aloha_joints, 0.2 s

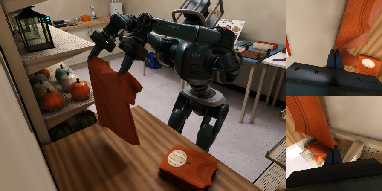R joints 134 21 -112 74 -93 85 -37, 609 -181 1261, 63 -31 -71, 75 0 66, 2. L joints 129 16 -102 70 90 -81 -36, 610 85 1262, 66 8 -74, -75 1 -67, 3. Torso joints 377. Base. Camera 997 690 1551, -54 -69 -49, -76 64 -6
[2.258, 0.272, -1.786, 1.215, 1.563, -1.410, -0.629, 0.02, 2.339, 0.370, -1.952, 1.287, -1.621, 1.479, -0.648, 0.02, 0.377, 0.000, 0.000, 0.000]

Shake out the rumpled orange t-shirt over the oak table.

[2.214, 0.252, -1.795, 1.163, 1.503, -1.339, -0.645, 0.00, 2.297, 0.347, -1.967, 1.234, -1.672, 1.421, -0.637, 0.00, 0.377, 0.000, 0.000, 0.000]
